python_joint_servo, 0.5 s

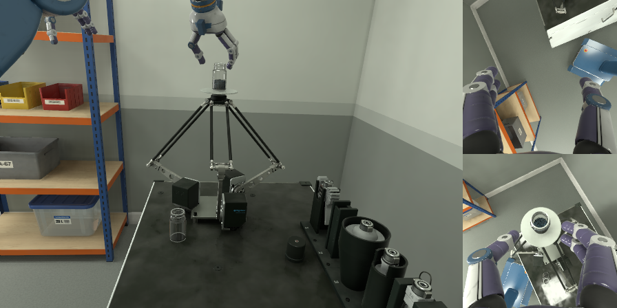R joints 142 -1 42 13 -67 69, 747 -168 416, 51 20 -84, 35 -94 -1, 67, tips 0 -42 146, 12 42 147, -12 42 147. L joints 172 5 73 4 -82 18, 548 230 464, 27 -15 -95, -91 -36 -20, 126, tips 0 75 145, 12 -74 147, -12 -74 147. Torso joints 742. Camera 110 -767 460, 73 60 -34, 65 -76 5
right.servo_j([2.481, -0.018, 0.740, 0.222, -1.178, 1.202])
right.gripper.move(0.067)
right.move_thumb(0.000, -0.042, 0.146)
right.move_index(0.012, 0.042, 0.147)
right.move_middle(-0.012, 0.042, 0.147)
left.servo_j([2.999, 0.092, 1.274, 0.069, -1.431, 0.322])
left.gripper.move(0.126)
left.move_thumb(0.000, 0.075, 0.145)
left.move_index(0.012, -0.074, 0.147)
left.move_middle(-0.012, -0.074, 0.147)
torso.move(0.742)

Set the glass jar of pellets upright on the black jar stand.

right.servo_j([2.417, -0.033, 0.763, 0.236, -1.079, 1.190])
right.gripper.move(0.057)
right.move_thumb(0.000, -0.038, 0.146)
right.move_index(0.012, 0.038, 0.147)
right.move_middle(-0.012, 0.038, 0.147)
left.servo_j([2.998, 0.092, 1.273, 0.069, -1.432, 0.322])
